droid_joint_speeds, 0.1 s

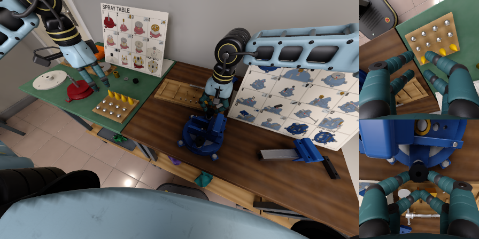R joints 120 23 -114 99 -64 75 164, 448 -51 92, 1 0 -100, 12 99 0, 22, tips 18 -20 129, 19 19 130, -19 7 129, -19 -3 128. L joints 106 77 -81 111 -77 111 89, 400 350 181, 0 0 -100, 62 79 0, 16, tips 19 17 131, 19 -16 131, -19 -16 131, -19 16 131. Torso joints 618. Base. Camera 124 15 456, 55 10 -83, 19 -98 0

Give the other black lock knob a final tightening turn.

[-0.02, -0.01, -0.01, -0.02, -0.01, -0.01, -0.01, 0.94, 0.000, 0.000, 0.000, 0.000, 0.000, 0.000, 0.000, 0.015, -0.001, 0.000, -0.014, 0.000, 0.00, -0.01, 0.00, -0.01, 0.00, 0.00, -0.01, 0.86, 0.000, 0.000, 0.000, 0.000, 0.000, 0.000, 0.000, 0.000, 0.000, 0.000, 0.000, 0.000, 0.000, 0.000, 0.000, 0.00]
